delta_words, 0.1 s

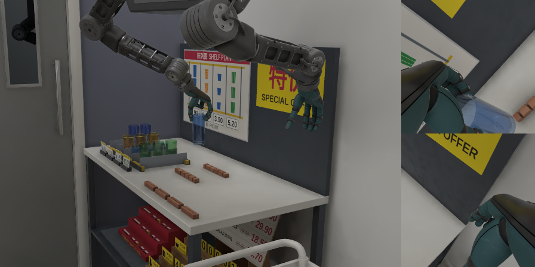R 297 249 1318, -24 97 3, 65 14 74, 96, tips 15 -12 123, 21 106 124, 4 106 125, -13 107 122. L -2 306 1773, -8 97 22, -91 1 -41, 45, tips 15 -15 124, 24 -75 125, 7 -75 125, -10 -43 56. Base. Camera 519, 0 20 98, 100 -1 0

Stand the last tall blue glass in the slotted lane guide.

R right 0 L left 49 up 6 away 35 ccw 10 close 15t501481497i499510498m500510497r500500500 B500500500
